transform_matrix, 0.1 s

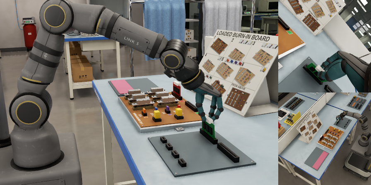R 540 -113 869, 0 0 -100, 100 -1 0, 7, tips 13 28 105, 17 47 106, 4 48 105. Base. Camera 143 -912 1185, 23 94 -26, 97 -25 -3
matrix: 0.009 1.000 -0.001 0.540 1.000 -0.009 0.000 -0.113 0.000 -0.001 -1.000 0.869; gripper: 0.007; thumb: 0.013 0.028 0.105; index: 0.017 0.047 0.106; middle: 0.004 0.048 0.105
base: 0.000 0.000 0.000

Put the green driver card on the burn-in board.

matrix: 0.009 1.000 -0.001 0.540 1.000 -0.009 0.000 -0.112 0.000 -0.001 -1.000 0.882; gripper: 0.000; thumb: 0.015 0.047 0.098; index: 0.017 0.034 0.101; middle: 0.004 0.042 0.103
